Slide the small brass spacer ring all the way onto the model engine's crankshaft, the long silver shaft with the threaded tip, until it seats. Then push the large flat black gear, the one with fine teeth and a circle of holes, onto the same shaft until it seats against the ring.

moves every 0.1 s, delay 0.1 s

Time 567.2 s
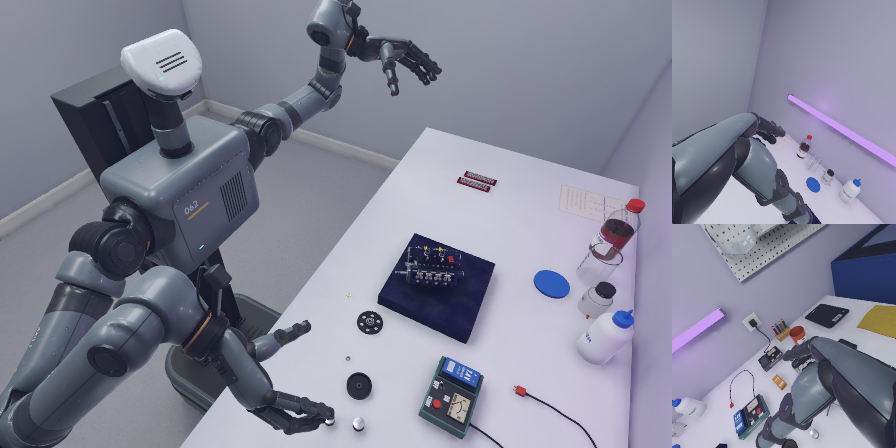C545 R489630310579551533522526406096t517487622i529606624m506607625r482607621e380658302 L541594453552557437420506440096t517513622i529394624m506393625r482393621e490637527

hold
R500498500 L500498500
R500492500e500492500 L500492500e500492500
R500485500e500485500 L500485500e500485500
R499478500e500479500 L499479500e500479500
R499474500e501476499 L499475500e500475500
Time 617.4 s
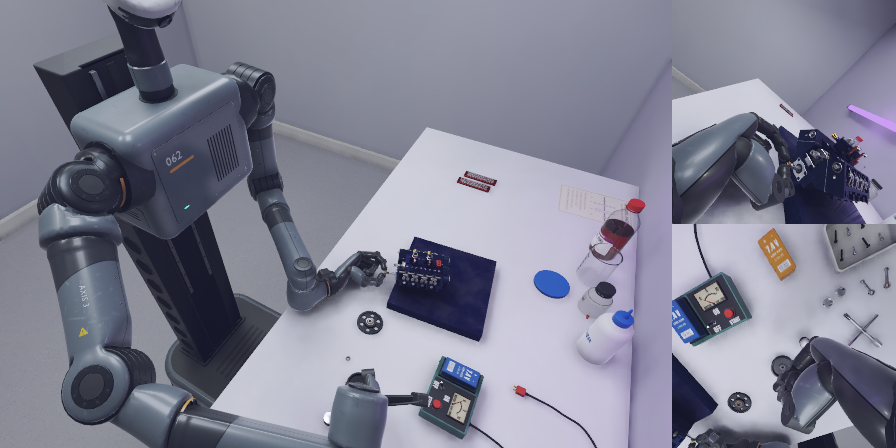C545 R512682330508542590495591458000t524543581i523547624m506544575r487540567e420634307 L531698405597515482481501402000t517467608i525446610m506455565r487458558e448678469

L504500499
L504500499
hold
hold
hold
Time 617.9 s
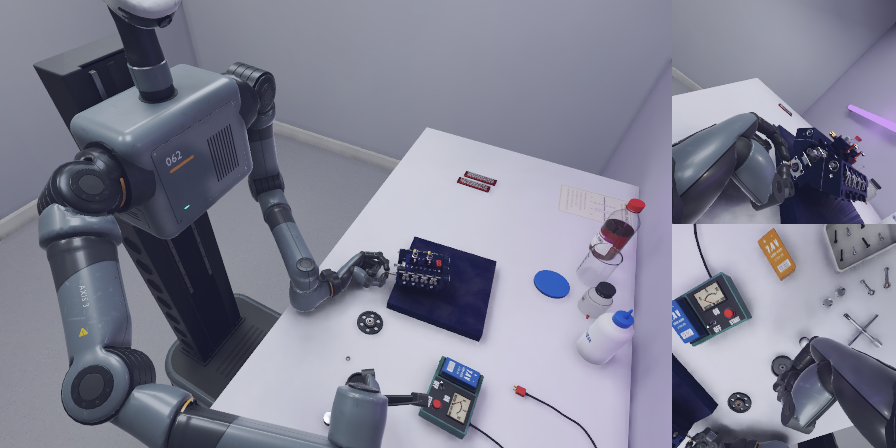C545 R512682330508542590495591459000t524543581i523547624m506544575r487540567e420634307 L532698404597515482481501402000t517467608i525446610m506455565r487458558e449678468

L502501501
L503501501
L503501500
hold
L502501501
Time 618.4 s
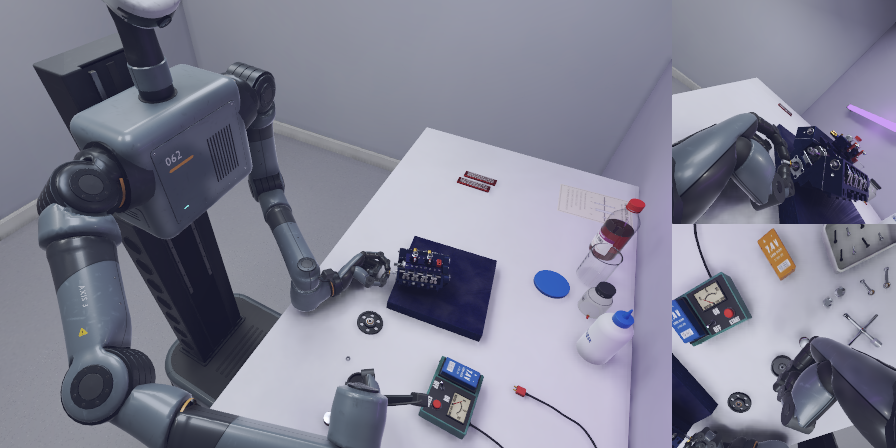C545 R512682330508542590495591458000t524543581i523547624m506544575r487540567e420634307 L533698404597514482481501402000t517467608i525446610m506455565r487458558e449678468

L502500501
L502500500
hold
L501501499
L501501499
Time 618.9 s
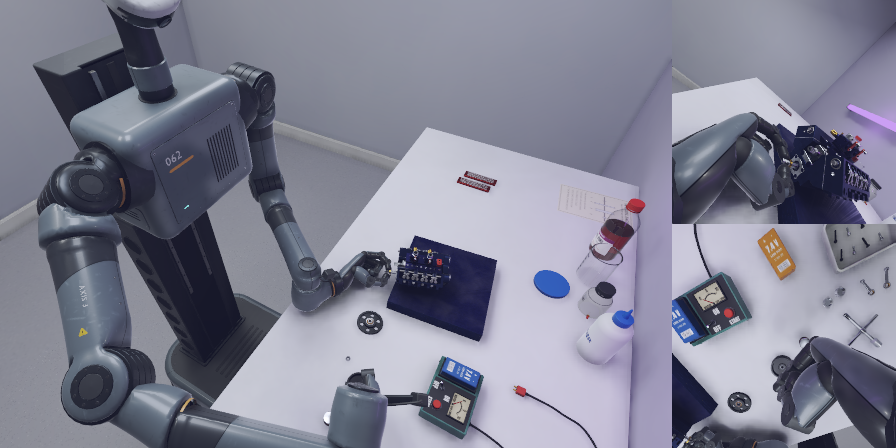C545 R512682330508542590495591459000t524543581i523547624m506544575r487540567e420634307 L533698404597515482481501402000t517467608i524447610m506455565r487458558e449678468

hold
L501500500
L502499500t501496498i500503498m500500501
Lt502497498r500500501
Lm500501502r500500502
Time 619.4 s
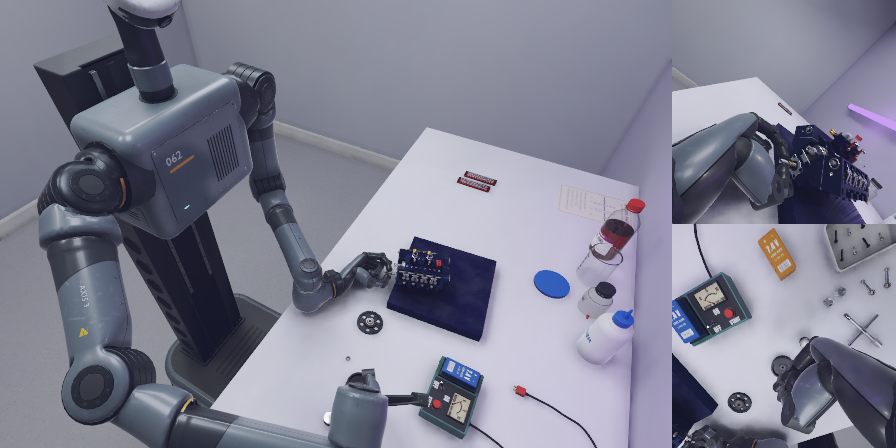C545 R512682330508542590495591459000t524543581i523547624m506544575r487540567e420634307 L534698404597515482481501402000t516467608i524447609m506455565r487458558e450678467

Lm500501502
Lr500501502
hold
Li500502499m500500501
Lt501499500i500501500
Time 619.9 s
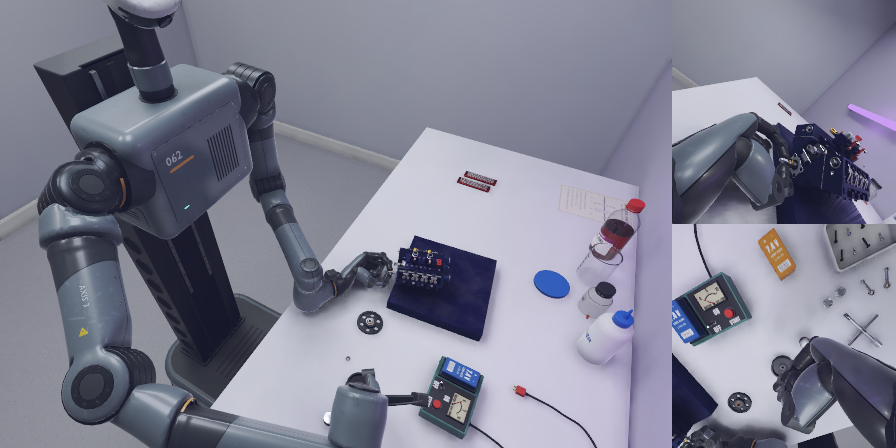C545 R512682330508542590495591458000t524543581i523547624m506544575r487540567e420634307 L534698404597515482481501402000t517466607i524447609m506456568r487459561e450678467

Lt500501500i500499500m500500499r500499499
Lm500500499
L500499499t500502500i500498500
Li500499500
hold
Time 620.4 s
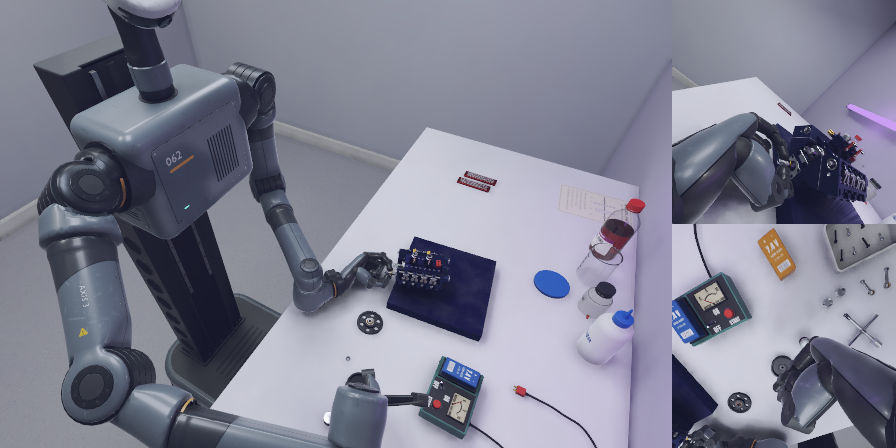C545 R512682330508542590495591459000t524543581i523547624m506544575r487540567e420634307 L534698404597515482481501402000t516468607i525446609m506456567r487458560e450678467

L502500500t500499500i500497500m500500503r500501503
L504500499t500497501m500500505r500501505
L505500499m500500506
L505500499t501497500r500501503
hold
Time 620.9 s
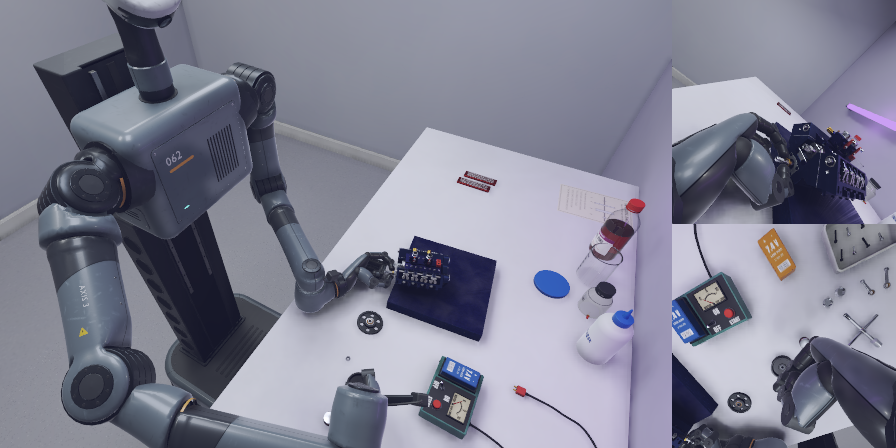C545 R512682330508542590495591459000t524543581i523547624m506544575r487540567e420634307 L536698404597515482481501402000t517466608i525443609m506456573r487459564e451678466

L501500500
L501500500
hold
Lt500499500
hold
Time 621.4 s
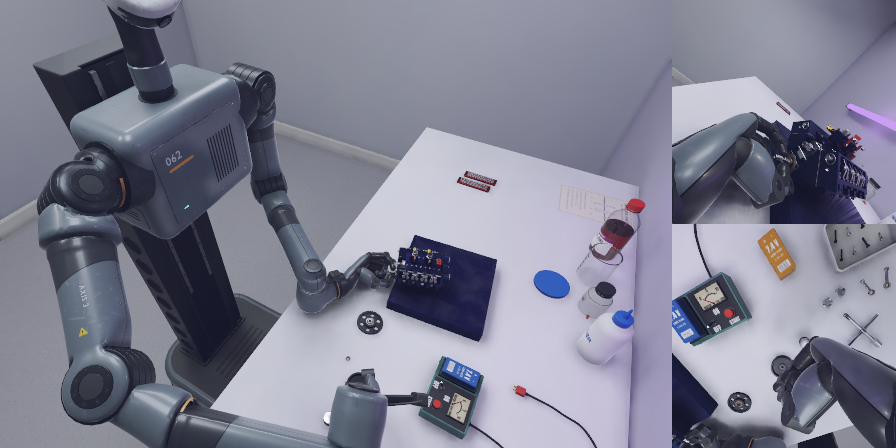C545 R512682330508542590495591459000t524543581i523547624m506544575r487540567e420634307 L536698403597515482481501402000t517465607i525443609m506456574r487460565e451678466

hold
L500499501
L499498501t500497500i500502500m500500501r500500501
L499497501t501500500i499505500
L499497501t500501500
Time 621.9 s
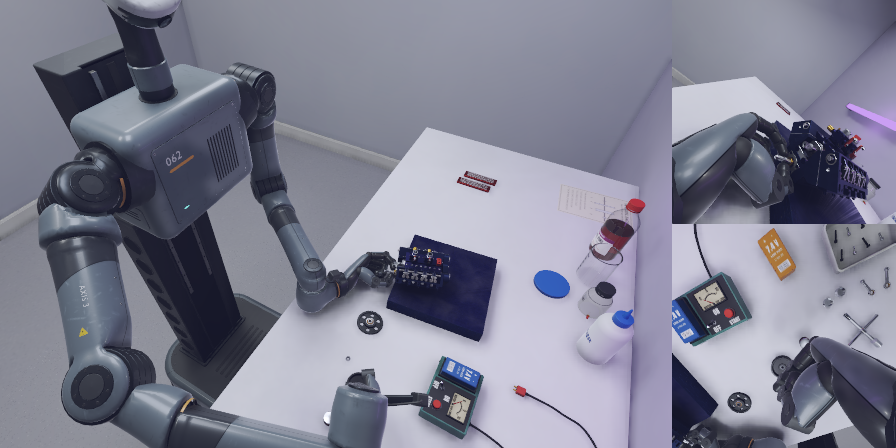C545 R512682330508542590495591459000t524543581i523547624m506544575r487540567e420634307 L536697404597515482481501402000t517464608i525444609m506456574r487460566e451678467

Lt500501500i499505500r500500501
L500499500t500497499i500501499r500499500
Lm500500497r500500498
Lt501495498i500501498r500500497
Lt501496499m500500497r500500497
